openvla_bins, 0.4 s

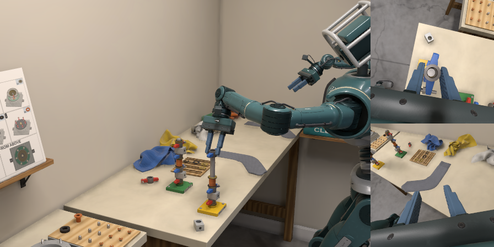R 519 -171 2158, -79 61 -3, -24 -27 93, 43. L 98 98 1600, -23 96 -17, -88 -14 45, 29. Base. Camera 1605, 0 -96 -29

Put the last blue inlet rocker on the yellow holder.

128 128 128 128 128 128 100 128 132 129 128 128 128 56 128 128 128
